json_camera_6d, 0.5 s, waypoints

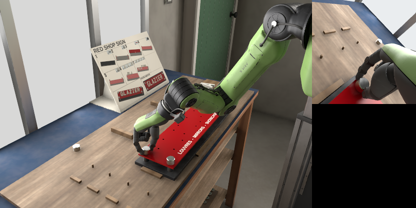R -29 141 852, 0 89 45, -99 -8 14, 1, tips 2 36 124, 27 59 125, 7 45 69, -10 42 62. Base. Camera 579, 1 -89 -45
{"arm": {"position": [-0.029, 0.141, 0.852], "rotation": [-0.164, 0.445, -0.880, -0.986, -0.078, 0.145], "gripper": 0.001, "thumb": [0.002, 0.036, 0.124], "index": [0.027, 0.059, 0.125], "middle": [0.007, 0.045, 0.069], "ring": [-0.010, 0.042, 0.062]}, "base": [0.000, 0.000, 0.000]}

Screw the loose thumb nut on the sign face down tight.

{"arm": {"position": [-0.029, 0.141, 0.852], "rotation": [-0.164, 0.445, -0.880, -0.986, -0.079, 0.144], "gripper": 0.000, "thumb": [0.017, 0.045, 0.121], "index": [0.019, 0.051, 0.121], "middle": [0.007, 0.045, 0.069], "ring": [-0.010, 0.042, 0.062]}, "base": [0.000, 0.000, 0.000]}
